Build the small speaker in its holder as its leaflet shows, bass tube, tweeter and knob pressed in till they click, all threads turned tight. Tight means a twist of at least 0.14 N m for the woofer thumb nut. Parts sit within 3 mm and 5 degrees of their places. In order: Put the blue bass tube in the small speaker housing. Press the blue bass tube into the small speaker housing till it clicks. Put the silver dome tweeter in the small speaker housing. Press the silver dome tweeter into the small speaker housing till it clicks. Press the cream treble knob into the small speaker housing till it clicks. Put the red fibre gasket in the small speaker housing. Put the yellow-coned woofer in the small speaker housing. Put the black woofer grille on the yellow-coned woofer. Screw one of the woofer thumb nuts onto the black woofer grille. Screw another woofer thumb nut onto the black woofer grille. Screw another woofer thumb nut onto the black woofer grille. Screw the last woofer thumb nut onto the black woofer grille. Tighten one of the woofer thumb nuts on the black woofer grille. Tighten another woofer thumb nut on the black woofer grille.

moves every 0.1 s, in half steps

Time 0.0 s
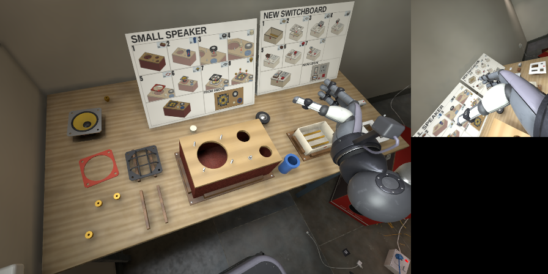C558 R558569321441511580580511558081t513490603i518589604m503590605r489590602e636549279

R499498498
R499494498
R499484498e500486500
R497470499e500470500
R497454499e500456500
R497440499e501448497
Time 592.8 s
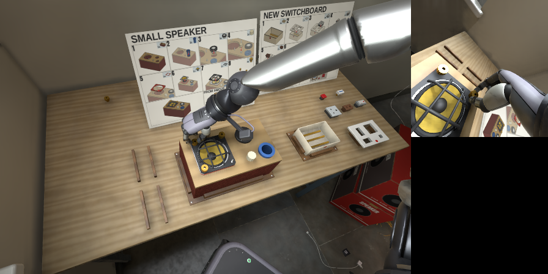C558 R504622321500600500402500480005t512526604i513550605m506538553r492537547e578527313

R501498497500510500500
R501498497500520500500
R501498497500528500500
R501498497500528500500
R501498497500522500500
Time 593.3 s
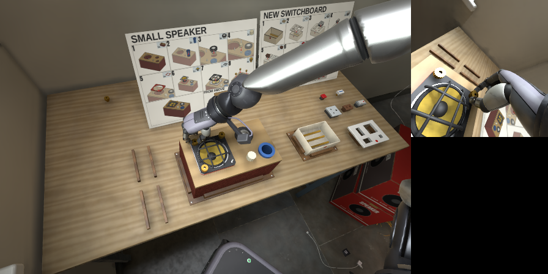C558 R504622321500600500400500493005t511527604i513550605m506538553r492537547e577526311

Rt511532483
hold
hold
hold
R501498496502510499500
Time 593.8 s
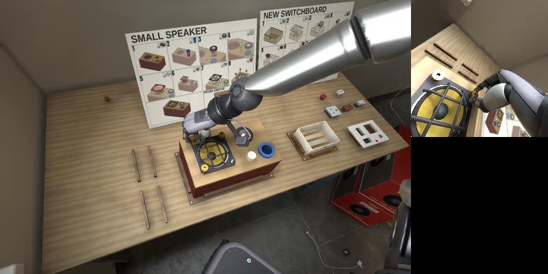C558 R504622321500600500400500498005t511527604i513550605m506538553r492537547e577525311

R501498496502518499500
R501498497500518500500
hold
hold
hold
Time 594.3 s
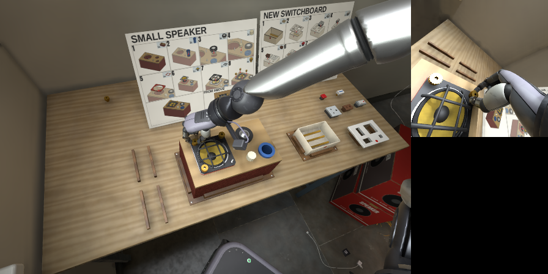C558 R504622321500600500400500506005t511527604i514550605m506538553r492537547e576523309

Rt509525489i504477489
Rt503509497i501492497
Rt500499500i500501500
Rt500498500i499502500
Rt501497500i500502500
R499498498t501496500i500503500
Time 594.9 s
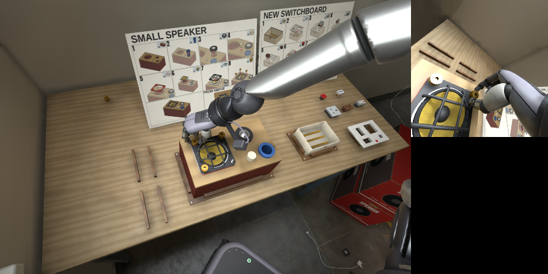C558 R504622321500600500400500507009t511524604i513553605m506538553r492537547e576523309

Rt501496501i499504500m500498503r500498503
Rt501497501i499504500m500499506r500498505
Rm500499506r500498506
Rt501499500i500501500m500500505r500499505
Rm500500504
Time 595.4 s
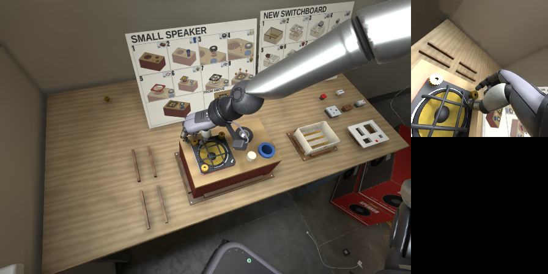C558 R504622321500600500400500507013t512521604i513558605m506536560r492534554e576523309

Rt501500500r500500502
hold
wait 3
R501478504t500497500i500503500
R505458507502502499500t500496500
R505450509502512499500
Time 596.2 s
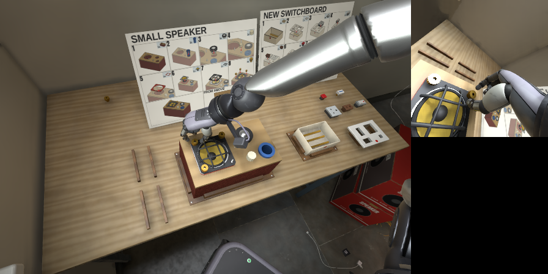C558 R504619322500600500400500507016t513519604i513560605m506536562r492534555e577522308

R505454507500524500500
R503464508500534500500
R502470506500540500500
R502474506500542500500
R501474504500544500500
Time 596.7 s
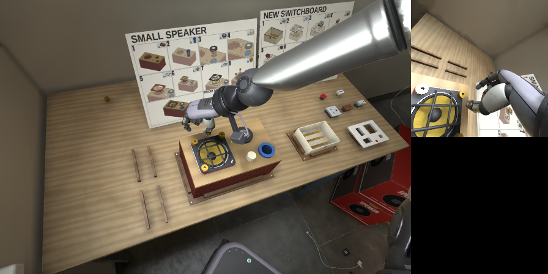C558 R505612324500600500404500529018t513518604i513561605m506536562r492534555e575514299

R503476503500542500500
R503476503502540499500
R501476504502532499500
R501474504500522500500
R501478504500512500500
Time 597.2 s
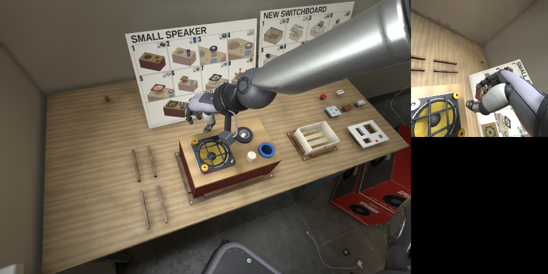C558 R506607325500600500415500552019t513518604i513561605m506536562r492534555e569508288

hold
hold
R499498498
hold
hold
B503500500
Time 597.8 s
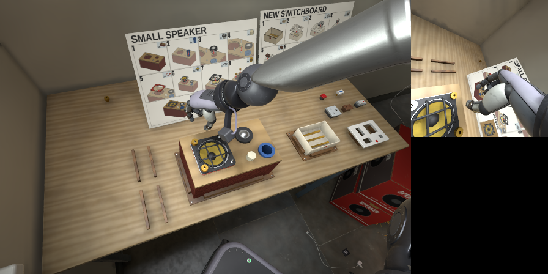C558 R506605326500600500416500554019t513518604i513561605m506536562r492534555e568507286

B512502500
B525504500
B537506501
B547507501
B555508501
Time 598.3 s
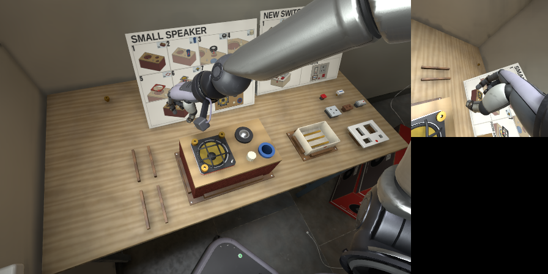C558 R492605332500600500416500554019t513518604i513561605m506536562r492534555e554507293

B561509501
B563510502
B561510502
B557509501
B551508501
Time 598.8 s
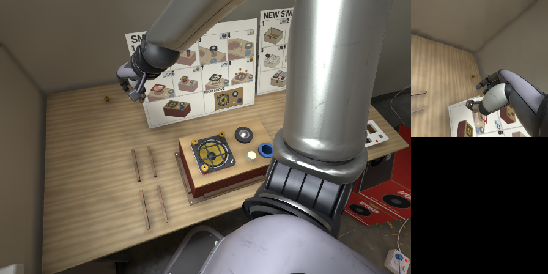C558 R461606346500600500415500553019t513518604i513561605m506536562r492534555e524507307

B542507501
B531505500
B519503500
hold
hold
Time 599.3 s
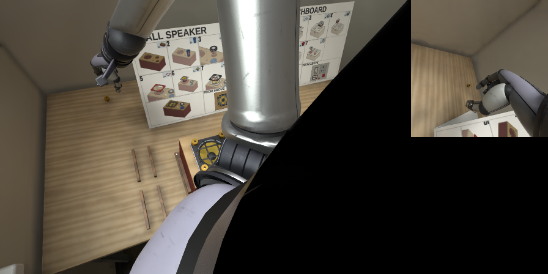C558 R447606352500600500415501553019t513518604i513561605m506536562r492534555e511507313

R488496513500506500500 B500500500
R466498536500512500500
R441502564500520500500
R428504582500524500500
R420506591500528500500
